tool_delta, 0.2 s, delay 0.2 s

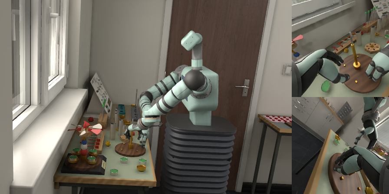R 44 660 1584, -7 97 -25, -27 -26 -93, 4, tips 12 31 104, 20 48 105, 5 48 105. L -9 585 1507, 8 91 41, 99 -1 -17, 36, tips 12 -15 104, 20 -64 105, 5 -64 106. Base. Camera 689, 2 23 97, 100 -9 0

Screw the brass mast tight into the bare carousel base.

R499500502500500500501t500499500i501500500m500500500 L523478502487500531501t500500500i501499500m500499500 B500500500
